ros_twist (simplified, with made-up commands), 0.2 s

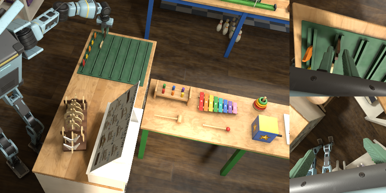R 433 -345 374, 0 0 -100, 0 -100 0, 110. L 50 850 58, 0 0 -100, 87 50 0, 22. Base. Camera 1212 -321 1567, -31 50 -81, 77 64 9

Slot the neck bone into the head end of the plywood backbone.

right_twist: {linear: {x: 0.000, y: 0.000, z: 0.000}, angular: {x: 0.00, y: 0.00, z: 0.00}}
right_gripper: {position: 0.110}
left_twist: {linear: {x: 0.000, y: 0.000, z: 0.000}, angular: {x: 0.00, y: 0.00, z: -0.04}}
left_gripper: {position: 0.000}
cmd_vel: {linear: {x: 0.000, y: 0.000}, angular: {z: 0.00}}
